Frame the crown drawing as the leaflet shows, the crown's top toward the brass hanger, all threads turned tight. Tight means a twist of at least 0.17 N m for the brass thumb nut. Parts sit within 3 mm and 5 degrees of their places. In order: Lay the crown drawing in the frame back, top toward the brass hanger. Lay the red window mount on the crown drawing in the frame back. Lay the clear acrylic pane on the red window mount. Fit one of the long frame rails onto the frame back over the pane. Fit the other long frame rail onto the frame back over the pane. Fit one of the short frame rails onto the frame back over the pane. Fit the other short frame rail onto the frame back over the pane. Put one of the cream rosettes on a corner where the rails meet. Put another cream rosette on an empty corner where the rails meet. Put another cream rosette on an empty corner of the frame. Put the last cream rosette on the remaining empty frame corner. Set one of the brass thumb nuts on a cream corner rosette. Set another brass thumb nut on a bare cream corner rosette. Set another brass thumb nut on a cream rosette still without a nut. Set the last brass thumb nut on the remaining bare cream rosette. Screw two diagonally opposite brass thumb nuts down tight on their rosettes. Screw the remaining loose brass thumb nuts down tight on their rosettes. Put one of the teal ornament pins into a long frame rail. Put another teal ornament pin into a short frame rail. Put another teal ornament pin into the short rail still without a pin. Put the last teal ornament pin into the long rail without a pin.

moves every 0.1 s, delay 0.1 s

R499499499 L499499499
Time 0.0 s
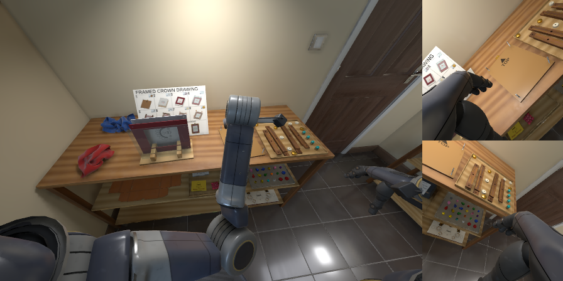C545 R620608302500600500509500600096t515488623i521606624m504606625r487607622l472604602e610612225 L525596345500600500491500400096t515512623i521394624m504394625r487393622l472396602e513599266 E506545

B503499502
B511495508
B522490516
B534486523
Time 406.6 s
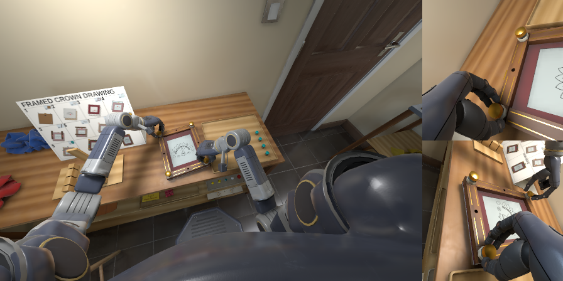C558 R496653319500600499406500534018t515530624i524563625m506563625r490540562l479539556e554632253 L431653358500600500469500405027t515474625i524432626m506432625r491459558l478461553e408612259 E487557

R500499499501549500500r500500497l500500498e495494466 L501500500500452500500t500499500i500501500r500502503l500499504
R500499500501547500500l500500498 L501500500499453500500r500500502l500500503
R500499500500545500500r500501497l500501498e500498493 L501500499499454501500r500500502l500500503
R500499499500544500500 L501500499499455501500t500493500i500506500m501505500r499499504l500501503
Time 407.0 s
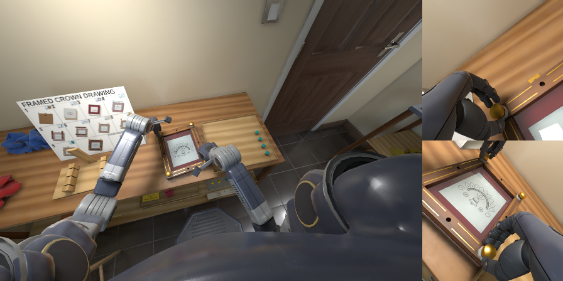C558 R496653319500600500451500587018t515530624i524563625m506563625r491540559l479539554e553630239 L431653358501600501539500408026t515474625i524433626m506433625r491461562l479461557e417618259 E487557

R500499499500543500500 L501500499499457501500i500506500
R500500499500542500500r499501499l500501498 L501500499499458501500t500496500i500507500m500505500
R501499500501531500500 L501500499499469501500t501499499i500502500m500506500
R501499500501514500500 L501500499499486500500t502493498i499503499m500502499
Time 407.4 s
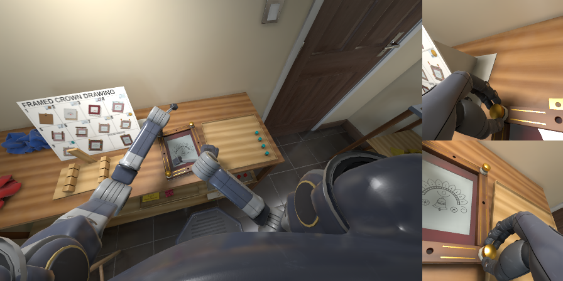C558 R496653319500600500510500599018t515530624i524562625m506563625r490541557l479541552e555632252 L431653358500600501585500448019t514472625i524438626m506437626r490460565l478461559e425616270 E487557

Rr500501499l500501499 Lt502488497i499504498m500503498r500499499l501499499
Lt502485496i499505498m500504497r500500497l501499497
L501499498500500501500t502488497
Rt502511497r500501499 Lr500500497
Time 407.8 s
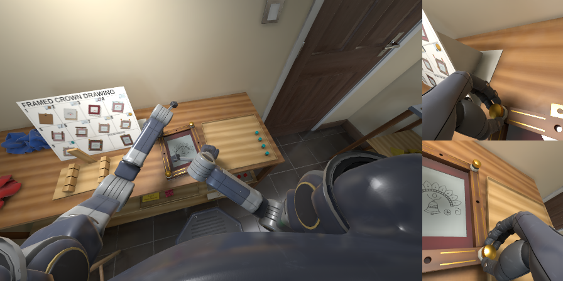C558 R496653319500600501517499599018t515529624i524562625m506562625r490542556l478542551e557632259 L431653358501600500588499453018t514470625i524438626m507437625r490460564l479461558e427615272 E487557

L500499499r500500497l501500498
R501498499 Ll500500498
Lr500500497l500500498
Lt502488497r500499497l500500498
Ll500499498
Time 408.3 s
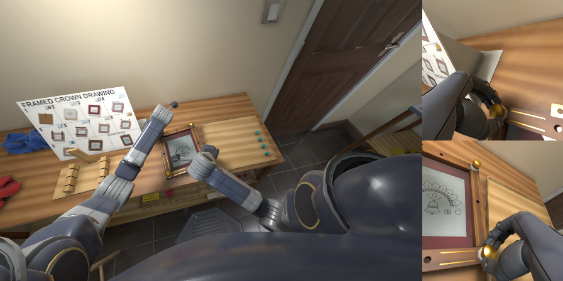C558 R496653319500600500517500599018t515529624i524562625m506562625r490543556l478542551e557632259 L431653358500600500588500453017t514470625i524438626m507437625r490460560l479460555e427615272 E487557

Lr500499498l500499498
R500498499500496500500t501508498i500497499m500497498 L500499499500504500500i499506498m499506498r500499498l500499498
R500499498499481500500t500502500i500499500m500499500 L500499499500519500500t502487497e487504487
R500499498500465500500t500499500i500501500m500501500e488497444 L500499499500535500500r500499499l500499498
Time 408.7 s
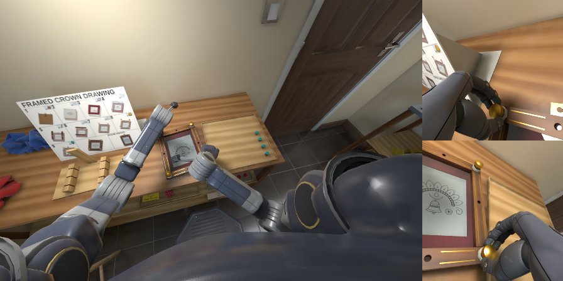C558 R496653319500600500514500599018t515529624i524562625m506562625r490543556l478542550e557632258 L431653358500600500587500451017t514470625i524438626m507437625r490459557l478459552e427615272 E487557

R500498498501458500500t499498500i500502500m500503500 L500499498500542500500t501486496r500499499
R500499499501456500500t499497500i500503500m500503500 L500500499500544499500i498507498
R500500500501455500500 L500500500500545500500r500499499
R501500499501453500500t500499500 L501499500501547500500e478495486
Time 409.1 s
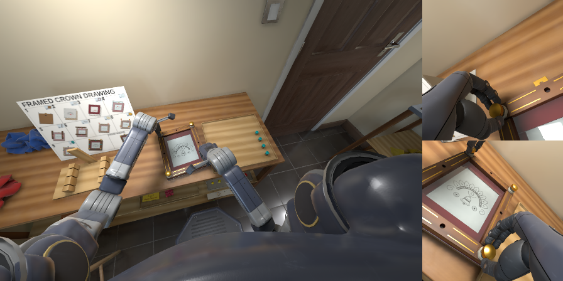C558 R496652319500600499451500587023t515527624i524565625m506565625r490543556l478542550e553630240 L431653358500600499539499408017t515469625i524437626m506438625r490458556l478458551e419618262 E487557

R501500499500450500500i500501500m500502500r500500503l500498504 L501500499501549500500
R500500499500450500500i500501500r500499503l500499503 L500500499500550499500
R500499500500450500500r500498507l501498506 L500500499499550500500
R501499499500450500500r500499504l501499503 L500500499500550500500t499487497
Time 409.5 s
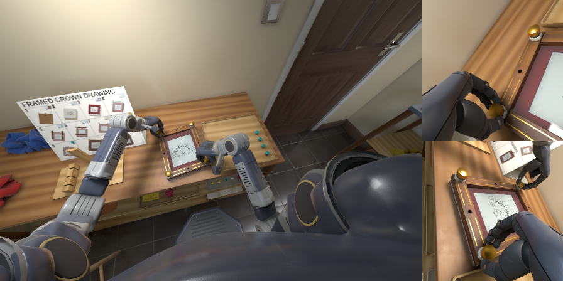C558 R496653319500600500405500532026t515526624i524566626m506567625r490542558l478540553e554632249 L431653358500600500467500405017t515469625i524437626m506438625r490457556l478458551e410614258 E487557

R501499499500450500500 L500500499500550500500
R501500498499450500500t500504500i500494500m500495500r500499504l500500504e513490558 L500500499500550500500
R501500499499451500500r500499504 L500500499500549500500
R501500500500457500500t500504500i500494500m500495500l500500503 L501499499500543499500t499490497i499506498m500505498
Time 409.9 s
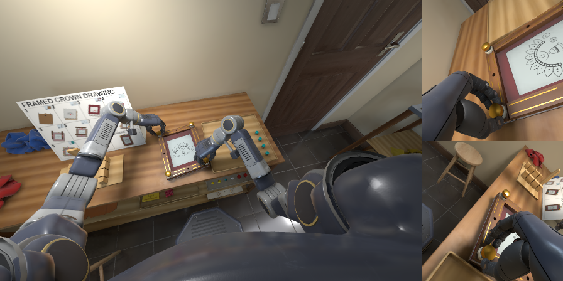C558 R496652319500600500409500459022t515528624i524564626m506565626r490540564l479539558e558630272 L431653358499600500412500452017t515469625i524437626m506438625r490457556l478458551e406603270 E487557

R500500499500489500500t500501500i499499499m500499499 L501499499499512499500t500496499i500503499m500502499
R501500498500525500500t500503499i499496499m500498499 L501500498499476500500t500501500i500499500m500499500
R501499497500544500500t500507498i499494498m500496498r500501498l501500498 L500499497500457501500t500502500i500498500m500497500e488528461
R500499498500549500500t501511497i499493498m500494498r500500497 L501500497500451500500t500503500i499497500m500497500e498531461
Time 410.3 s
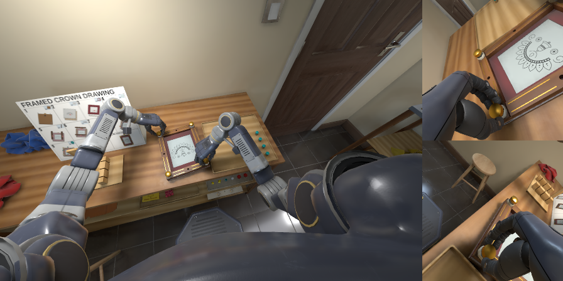C558 R496653318500600500413500451020t515529624i524563626m506564625r490540566l478539560e559628277 L431653358500600500408500460018t515470625i524437626m506437625r490457556l478458551e407600274 E487557

R500500500500550500500l501500497 L502500499500450500500t500504500i499496500m500497500e510532467
R500499500500550500500t503511497r500500497 L501499500500450500500m500498500
R501499500501550500500r500500497l501500497 L501498500500451500500t500503500i500498500r500500501l500500501
R501499499501549500500t503511497r500500497 L501499499500450500500t501501500m500500499r500501504l500501504
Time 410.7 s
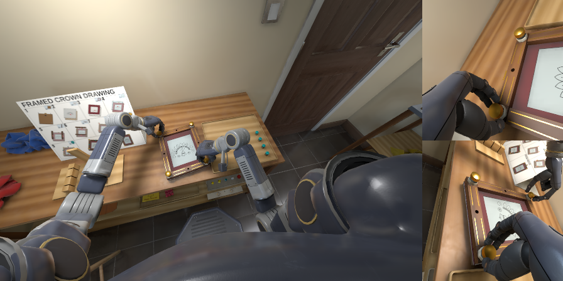C558 R496653319500600499403500523018t514529624i524561625m506563625r490540563l479539557e555632254 L431653358500600500459500409026t514474625i523432626m506433626r490457556l478458551e409613259 E487557

R501499499500550500500i499494498r500500497l500500498 L502500499500450500500t501500500i500501500m500501500r500503505l501503504
R501499500500549500500r500500497l500500498e496495477 L501500500500451501500r500502506l501501504
R500499500501547500500 L501500500499452501500t500499499r500501503
R500499499500545500500t502510498i498493498r499501498l500501498 L501500499499454501500t500493500i500506500m500505500r500500506l501500505
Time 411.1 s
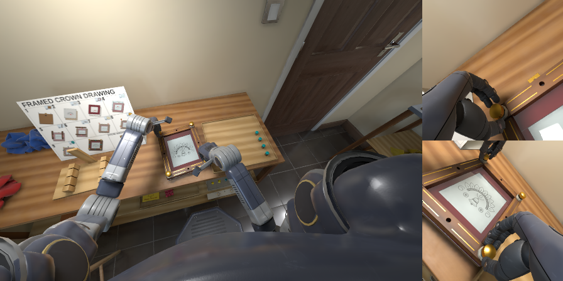C558 R496653319500600499444501583017t515530624i524562625m506563625r491540559l479539554e552630239 L431653358501600501531500405027t515475625i524433626m506433625r490460561l478461555e419619259 E487557

R500499499500543500500 L501500499499457501500i500506500r500500504e516492529
R500500499500541500500 L501500499499459501500t500495500i500506500m501506500
R501499499500519500500t501505499i500497499m500497499 L500499499500481501500t500500499i500502499m501503499
R501499499500486499500t500500499i501500500m500501500r501499501l500499501 L501499499500514500500t502493498i500503499m500502499
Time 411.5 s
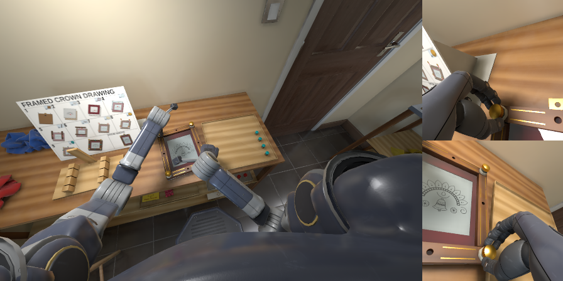C558 R496652319499600500509500600018t515529624i524561625m506563625r490541557l479541552e555632252 L431653358500600501584500446019t514471625i524438626m506437626r490460566l479461559e426616269 E487557

R501499498500465499500t500499499i501502500m500502500e487494451 L500499497499535500500t502488497i499504499m500503498r500500497l500500498
R501499498501458499500t500498499i500504500m500504500 L500499497500542500500
R501500499501456500500 L501500499500544500500i499506498m500504498l500500497e481503478
R501500500500454500500t500499501 L501500500500546500500t499490497i499508497m499505498r500500497
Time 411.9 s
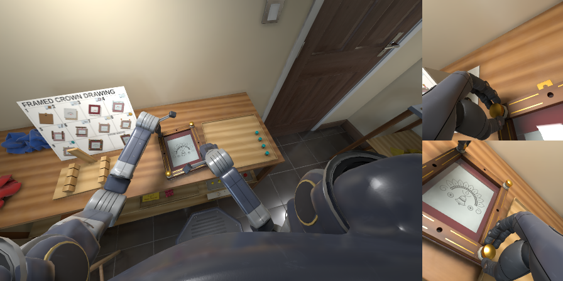C558 R496653319500600500460500592023t515528623i525565625m506566625r491540558l478540553e553630240 L431653358501600500548500412018t516469625i524436626m507437625r490460563l479461558e422619263 E487557

R501500500500452500500i500502500m500501500 L500500500500548500500t499489497m499506498l501500498
R500500500500450500500r500500502l500500503 L500499499500550500500t500488497r500500497l501499498
R500500499500450500500r499500505 L500499499500550500500r500500497l501499498
R501499499500450500500i499501500r499501505 L500500499500549500500l500500498
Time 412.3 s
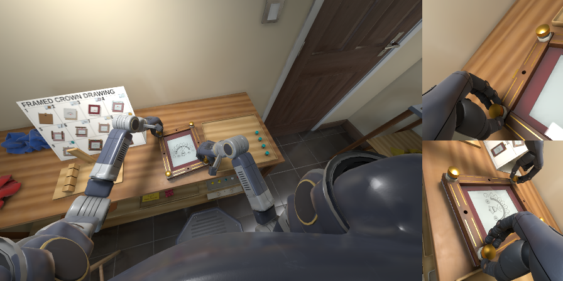C558 R496653319500600500414500551025t515527624i524567625m506567625r491540559l478539554e553631246 L431653358500600500487500401017t515470625i524438625m506437625r491460561l479460555e413617258 E487557

R501499499500450500500i499500500l500500502 L500500499500549500500t501487496r499499497l500500498
R501500499500450500500t500502500i499498500m500498500r500501504l501500504 L500500499500550500500
R501500499500450500500t500505500i500495500m500495500r500500503e513488558 L500499499500550499500l500499498
R501500499499452500500t500505500i500495500m500495500 L500499499499549499500
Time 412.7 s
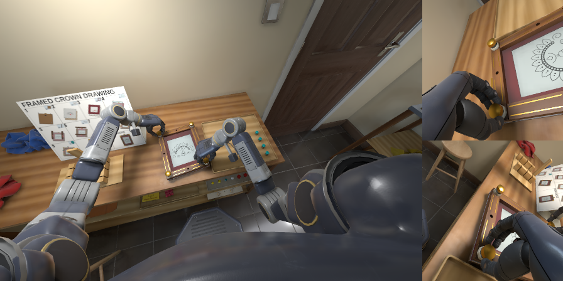C558 R496652319500600501405500469024t515528625i523566625m506566625r490540565l479539558e557631268 L431653358499600500418500443017t515469624i524437625m506438625r490459558l479460553e407607267 E487557

R501500499499468500500t500501500i500495500m500495500 L501499499500533500500t500493498i499504499m500503499
R500500498500504500500t500503499i500498499m500499499 L501499498500497500500t500499500i500501500m500501500l500501501e498500498
R501500498500534500500t500507498i499497499m500498499r500500498l500500499 L501499497499466500500t499501500i500499500m500498500e489522469
R501499498500548500500t500512496i499496498m500496498r500500497l500500497 L501499497499452500500t499502500i500498500m500497500
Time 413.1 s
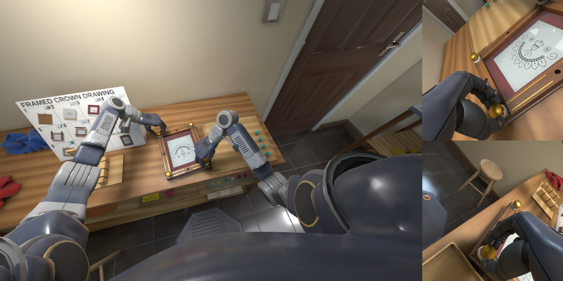C558 R496653318500600500413500450019t515529625i524563625m506563625r490540566l479539560e559627280 L431653358500600500408500462018t516470625i525437626m506437625r490459557l478460552e408599276 E487557

R500499499500552500500t502513497i499495499 L501500498500449500500t500504500i500496500m500496500e507535462
R500499499500552500500m500494498r500500497 L501499500500448500500
R500499499500552500500r500500497l501501498 L501499500500448500500
R500499499501551500500l501501498 L501499499500449500500r500500503l501500502
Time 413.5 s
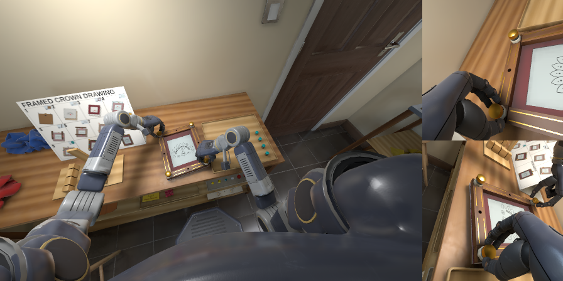C558 R496653319500600499403500524018t514530624i524563625m507563625r490540563l479540557e555632257 L431653358500600500460500408026t515474625i525433626m506433626r490459557l478460553e410613261 E487557

R500499499501551500500r500500497l501501498 L501499499500449500500t500499500i499500500r500501504
R500499499501550500500t503511497i499494498r500500497l500500498e494495470 L501500499500450501500m501500500l501501505
R500499500501548500500 L501500500499452501500r500502503
R500499500500546500500r500501497l500500498 L500500500499453501500t500495500i500505500m501505500r500500505l500501504
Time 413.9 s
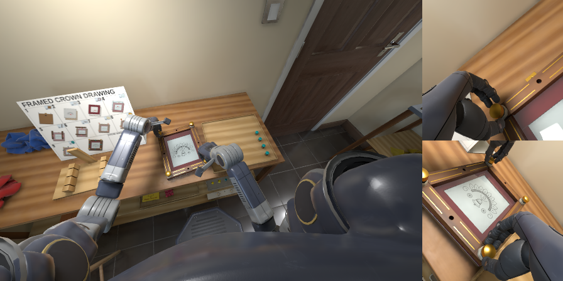C558 R496653319500600499445500584017t515531624i524563626m507563625r490540559l479540554e552630239 L431653358501600501533500405026t515474625i524432626m506433626r490460561l479461556e419620258 E487557

R499499499500543500500 L500500500500457501500t500494500i500506500m500506500
R499499499500539500500l500501498 L501500499499461501500i500506500m500506500
R500500499501535500500 L501500499499465500500t501500499i500506499m500506499
R501499500501522500500r499501499 L501500499499478500500t502494499i500503499m500503499
